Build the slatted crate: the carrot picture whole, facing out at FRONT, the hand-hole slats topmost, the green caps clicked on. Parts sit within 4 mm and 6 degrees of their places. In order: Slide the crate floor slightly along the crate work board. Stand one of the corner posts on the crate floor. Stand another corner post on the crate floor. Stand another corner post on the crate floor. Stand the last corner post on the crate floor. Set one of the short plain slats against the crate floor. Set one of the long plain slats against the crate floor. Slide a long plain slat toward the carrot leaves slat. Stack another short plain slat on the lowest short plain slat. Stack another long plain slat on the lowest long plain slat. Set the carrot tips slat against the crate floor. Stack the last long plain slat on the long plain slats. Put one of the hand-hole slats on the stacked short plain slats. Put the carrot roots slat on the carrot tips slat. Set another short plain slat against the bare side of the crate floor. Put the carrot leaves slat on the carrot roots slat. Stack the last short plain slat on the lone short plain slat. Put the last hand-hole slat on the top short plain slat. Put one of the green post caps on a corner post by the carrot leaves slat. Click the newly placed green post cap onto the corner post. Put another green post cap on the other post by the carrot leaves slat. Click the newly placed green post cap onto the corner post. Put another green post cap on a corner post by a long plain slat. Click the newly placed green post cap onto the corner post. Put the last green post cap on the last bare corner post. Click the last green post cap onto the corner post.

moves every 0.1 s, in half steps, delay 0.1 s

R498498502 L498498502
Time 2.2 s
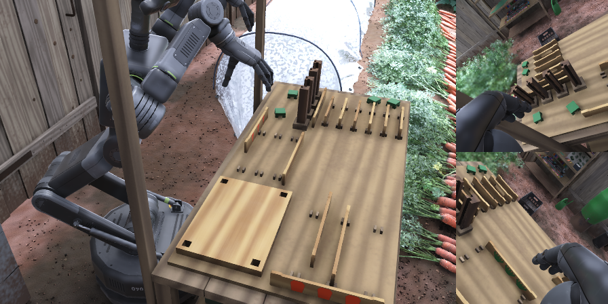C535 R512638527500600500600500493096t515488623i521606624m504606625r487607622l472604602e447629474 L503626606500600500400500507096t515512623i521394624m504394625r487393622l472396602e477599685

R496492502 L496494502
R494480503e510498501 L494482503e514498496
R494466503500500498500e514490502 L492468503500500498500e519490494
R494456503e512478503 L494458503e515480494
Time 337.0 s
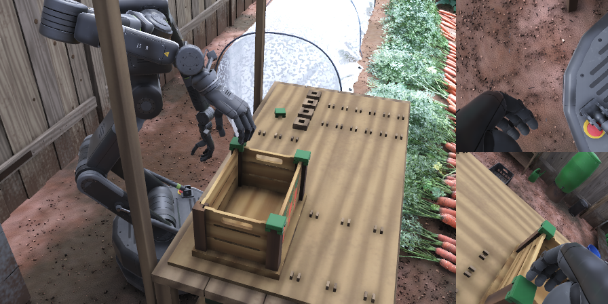C535 R501656492500600498595500468044t514517624i521576625m504576625r488576621l472578609e405584505 L462816692435576495424435495042t515482625i521425625m504425625r488424622l473422609e449691707

R485504510
R493512507502500502500
R496518504
R496522504500500504500
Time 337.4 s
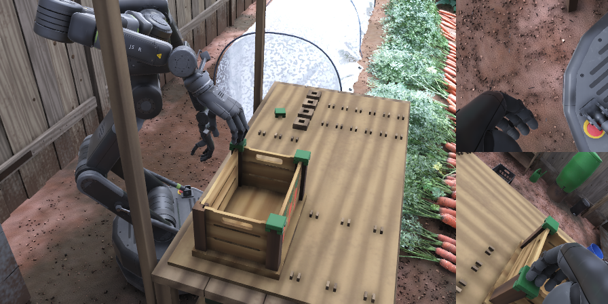C535 R498657493500600500595500468043t514517624i521575625m504576625r488576621l472578609e401584507 L462816692435576495424435495042t515482625i521425625m504425625r488424622l473422609e449691707

R497528506
R496532504503500508500i500501501
R496534504
Ri500501501m500501502
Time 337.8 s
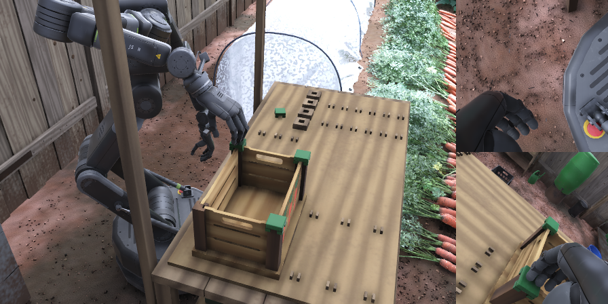C535 R498658494502600499595498468044t514517624i521576625m504576624r488576621l472578609e401584507 L462816692436576494424435495042t515482625i521425625m504425625r488424622l473422609e449691707

R496532502
R496522500503500510500
R498512500503500508500i501501501
R502502500i501501501m501500502
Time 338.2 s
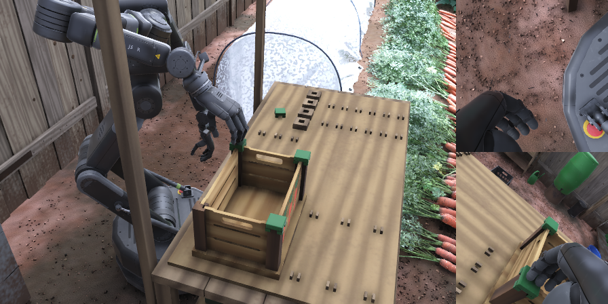C535 R498657494502600499595498468044t514517624i521576625m504577625r488576621l472578609e401585507 L462816692435576494424435495042t515482625i521425625m504425625r488424622l473422609e449691707

R504492500i501501501
R504484500500500504500i500501501
R502478502i500499500
R500482504500500500500m500500499
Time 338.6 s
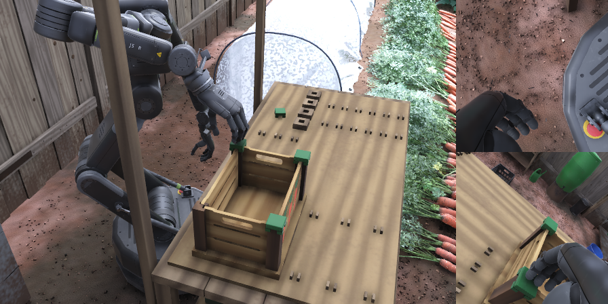C535 R498655493500600500595500468045t514517624i521577626m505577626r488576621l472578609e401584507 L462816692435576495424435495042t515482625i521425625m504425625r488424622l473422609e449691707

hold
hold
hold
hold
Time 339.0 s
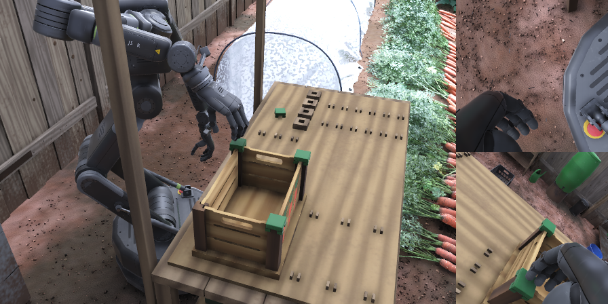C535 R498654493500600500595500468044t514517624i522576626m505577626r488576621l472578609e400583508 L462816692435576495424435495042t515482625i521425625m504425625r488424622l473422609e449691707

R505486506500498500500e494508499
R505476511500494500500e491522495
R511484525500488500500e495534489
R518500538500480500500e506530483
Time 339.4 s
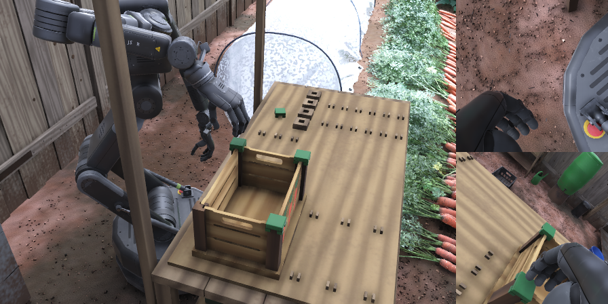C535 R499651495500600500596500471044t514517624i522576626m505577625r488576621l472578609e399586507 L462816692435576495424435495042t515482625i521425625m504425625r488424622l473422609e449691707

R528514555500470500500e520522478
R536522572500462500500e533520472
R542530588500454500500e549520466
R547534597500448500500e562526459
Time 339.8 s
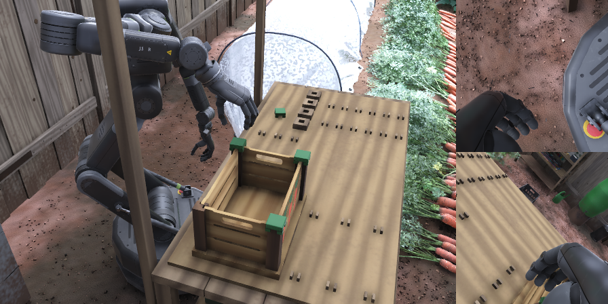C535 R505655508500600500600500495044t514517624i522576626m505577625r488576621l472578609e404591502 L462816692435576495424435495042t515482625i521425625m504425625r488424622l473422609e449691707

R548536603500446500500e578520459
R548538603500446500500
R548536603500446500500
R550536603500444500500
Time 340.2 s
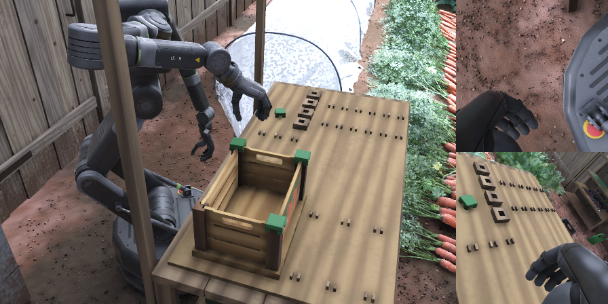C535 R515663529500600500593500536044t514517624i522576626m505577625r488576621l472578609e420596493 L462816692435576495424435495042t515482625i521425625m504425625r488424622l473422609e449691707

R550538605500444500500
R550538603500444500500
R548536605502444500500
R548536605502446500500
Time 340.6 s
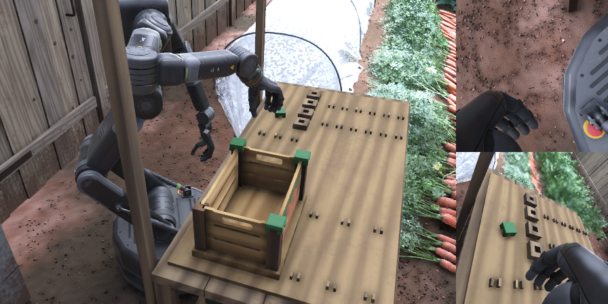C535 R526672552500600500570501572044t514517624i522576626m505577625r488576621l472578609e446609487 L462816692435576495424435495042t515482625i521425625m504425625r488424622l473422609e449691708

R548536603500446500500
R548536603500444500500
R547534599500446498500e615566556
R542532592500452498500e602554563
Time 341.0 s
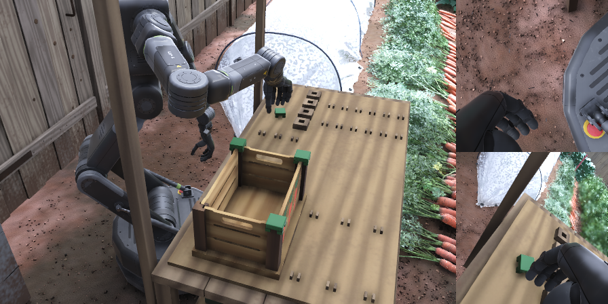C535 R536680574499600500535500594044t514517624i522576626m505577625r488576621l472578609e474627493 L462816692435576495424435495042t515482625i521425625m504425625r488424622l473422609e449691708

R535526577500460500500
R525522564502468500500
R519512544502478498500
R511508527500486498500
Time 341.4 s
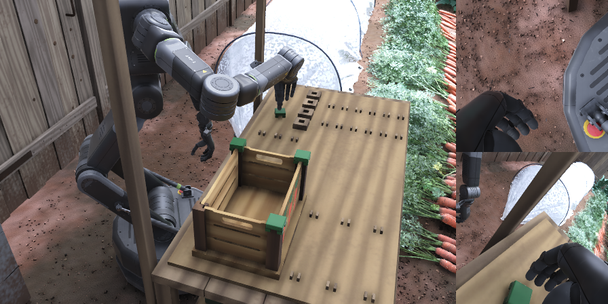C535 R544686589499600500507500600044t514517624i522576626m505577625r488576621l472578609e493637507 L462816692435576495424435495042t515482625i521425625m504425625r488424622l473422609e449691707

R504502514500492500500
R500500504
hold
hold
hold
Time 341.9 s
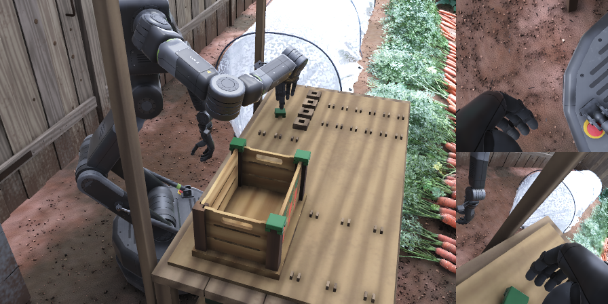C535 R545687592500600500502500600044t514517624i522576626m505577625r488576621l472578609e497639510 L462816692435576495424435495042t515482625i521425625m504425625r488424622l473422609e449691707

hold
hold
R498498498
hold
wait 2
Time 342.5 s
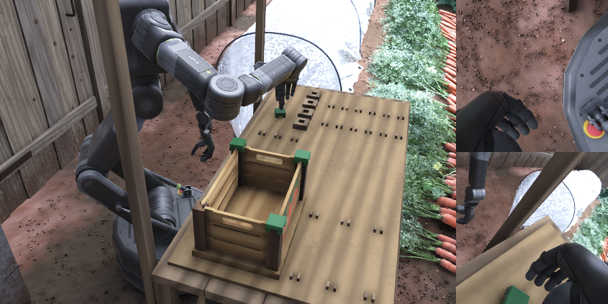C535 R544687591500600500502500600044t514517624i522576626m505577625r488576621l472578609e496639510 L462816692435576495424435495042t515482625i521425625m504425625r488424622l473422609e449691707

R500516502
R500532502t501502501i499498500m499498500r500498500l500499500
R500536500t501505500i499496500
R500532500500500498500t500502500i500499500m500498500
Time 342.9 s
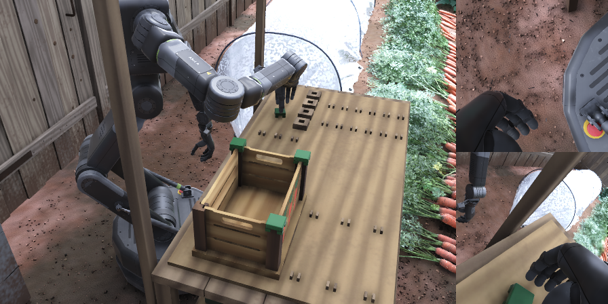C535 R545691591499600500502500600043t515518625i521575626m504576625r488576621l472578609e496640510 L462816692435576495424435495042t515482625i521425625m504425625r488424622l473422609e449691707

R498518502
R498506502
hold
Rt500502500i500496500m500497500r500498500l500497500
Rt500504500i500493500m500495500r500495500l500495500
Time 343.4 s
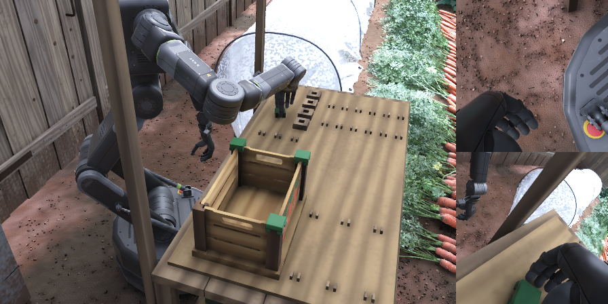C535 R545695591500600500502500600040t515519624i521575626m504574625r488575621l472577609e496642511 L462816692435576495424435495042t515482625i521425625m504425625r488424622l473422609e449691707

Rt500504500m500495500l500495500
Rt500504500i500493500m500495500r500495500l500495500
Rt500501500i500497500m500499500r500495500l500494500
Rt501509498i499494498m500498499r500494500l500493500
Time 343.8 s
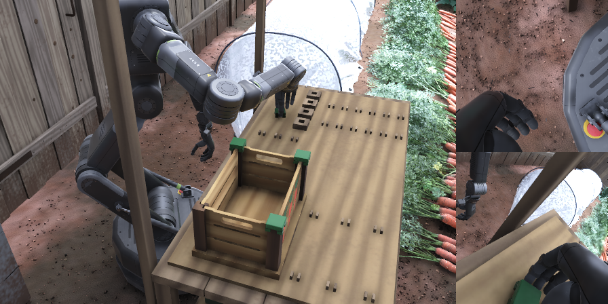C535 R545695591500600500502500600033t515521625i521569626m504570626r488569621l472572609e496642511 L462816692435576495424435495042t515482625i521425625m504425625r488424622l473422609e449691707

Rt502517496i499492497m500497498
Rt502522494i499489496m500495498
Ri500488497
Ri500487497m500494498r500499500
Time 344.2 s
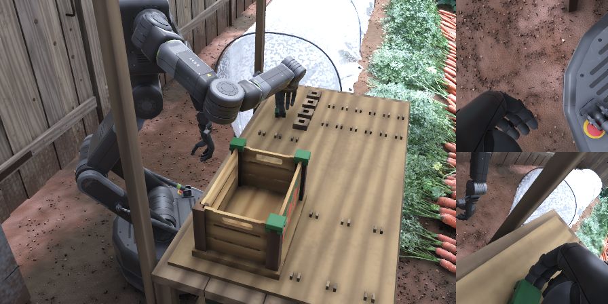C535 R545695591500600500502500600031t515523624i521569626m504570625r488564621l472565609e496642511 L462816692435576495424435495042t515482625i521425625m504425625r488424622l473422609e449691707

Rt501519495
hold
hold
R500482500
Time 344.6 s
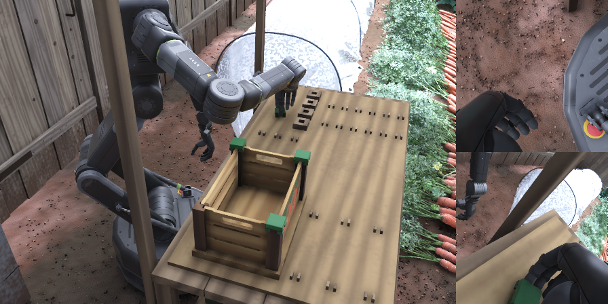C535 R545695591500600500502500600031t515524624i521569626m504570625r488563621l472565609e496642511 L462816692435576495424435495042t515482625i521425625m504425625r488424622l473422609e449691707

R498464500
R495452494500504500500
R492452485500510500500
R486458465500522500500
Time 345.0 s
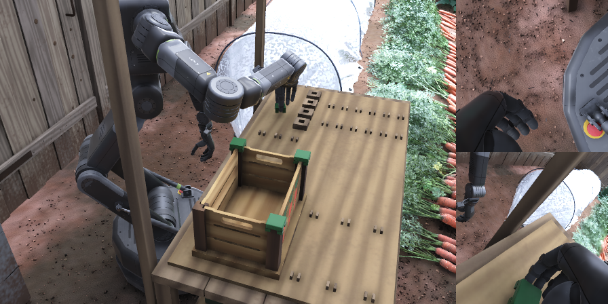C535 R544689591500600500503500600031t515524624i521569626m504570625r488563621l472565609e495640509 L462816692435576495424435495042t515482625i521425625m504425625r488424622l473422609e449691707

R480468448502534498500
R472470427502546496500
R466464411502556496500
R461462402502562496500
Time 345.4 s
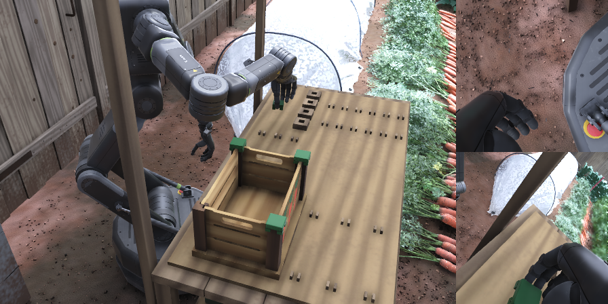C535 R540681580502600500528499596031t515524624i521569626m504570625r488563621l472565609e483632499 L462816692435576495424435495042t515482625i521425625m504425625r488424622l473422609e449691707

R458460398501566494500
R458458394501568494500
R460458396500568496500e369414482
R460460396500568496500e373428498
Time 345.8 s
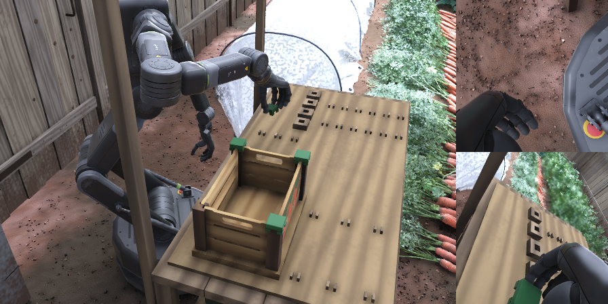C535 R532673557507600500569495572031t515524624i521569626m504570625r488563621l472565609e456614488 L462816692435576495424435495042t515482625i521425625m504425625r488424622l473422609e449691707

R462460396497568494500e383440511
R462460396498568496500e394450520
R462460396498568496500e402464525
R462460398496568496500
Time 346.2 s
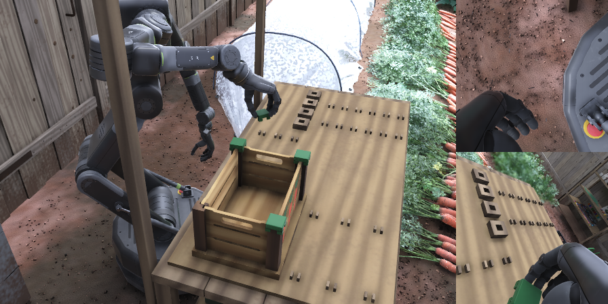C535 R523664534510599494595492529031t515524624i521569626m504570625r488563621l472565609e430600490 L462816692435576495424435495042t515482625i521425625m504425625r488424622l473422609e449691708

R464460397494568497500
R464458397494568497500
R464460397494568499500
R464460395494568499500e470492515
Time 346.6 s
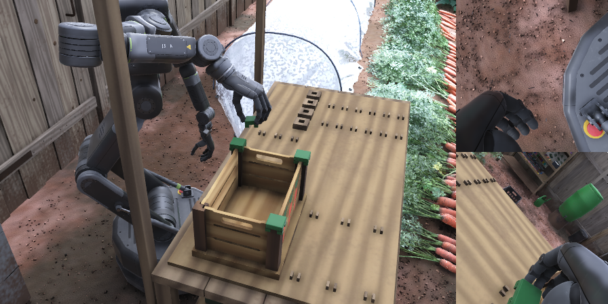C535 R514655510508599487597489479031t515524624i521569626m504570625r488563621l472565609e414595496 L462816692435576495424435495042t515482625i521425625m504425625r488424622l473422609e449691707

R466458395494568499500
R466458395494568501500
R466458395494570503500
R466460397492568503500
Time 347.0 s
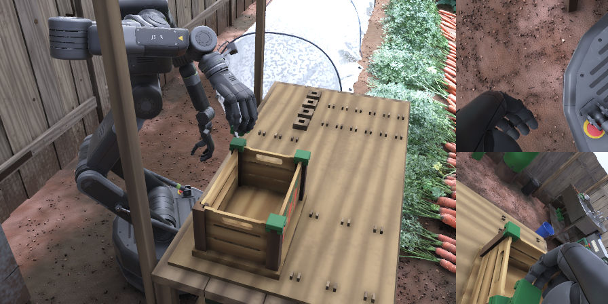C535 R505647487501598480574486434031t515524624i521569626m504570625r488563621l472565609e409592499 L462816692435576495424435495042t515482625i521425625m504425625r488424622l473422609e449691707

R466460395492568503500
R466458393494568503500
R466458393494570505500
R469464399494566505500
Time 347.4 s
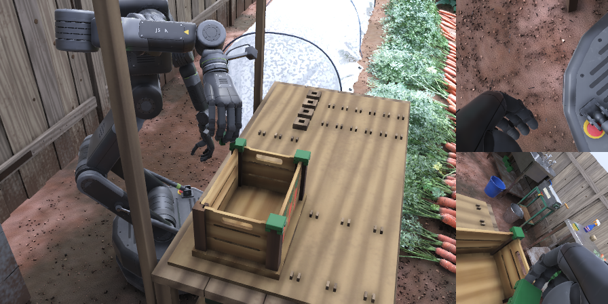C535 R496638463489597479532483407031t515524624i521569626m504570625r488563621l472565609e415588498 L462816692435576495424435495042t515482625i521425625m504425625r488424622l473422609e449691707

R471472405494562505500
R475490416496554504500
R480514432498546504500
R486546449498534504500
